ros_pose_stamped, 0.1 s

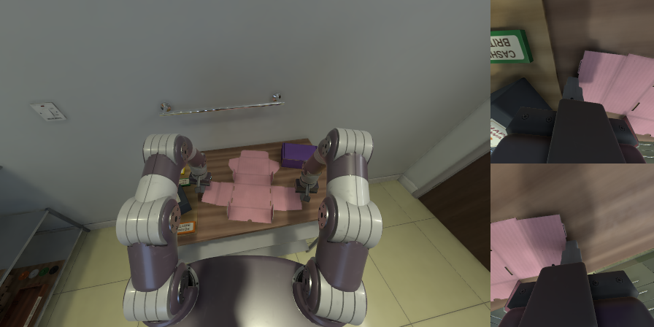R 451 -284 26, 0 -8 -100, -9 -99 8, 0. L 494 219 27, 0 8 -100, -9 -99 -8, 0. Base. Head 0 48. Camera 23 0 754, 67 0 -75, 0 -100 0
right_pose: {position: {x: 0.4508, y: -0.2843, z: 0.0258}, orientation: {x: 0.998, y: -0.044, z: 0.001, w: 0.041}}
right_gripper: {position: 0.0000}
left_pose: {position: {x: 0.4942, y: 0.2189, z: 0.0266}, orientation: {x: -0.998, y: 0.045, z: 0.000, w: 0.042}}
left_gripper: {position: 0.0000}
base: {forward: 0.0000, left: 0.0000, turn_left: 0.000}
head: {pan: 0.001, tilt: 0.839}

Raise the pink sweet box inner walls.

right_pose: {position: {x: 0.4504, y: -0.2716, z: 0.0481}, orientation: {x: 0.998, y: -0.044, z: 0.001, w: 0.037}}
right_gripper: {position: 0.0050}
left_pose: {position: {x: 0.4929, y: 0.2069, z: 0.0490}, orientation: {x: -0.998, y: 0.046, z: 0.001, w: 0.037}}
base: {forward: 0.0001, left: 0.0001, turn_left: 0.000}
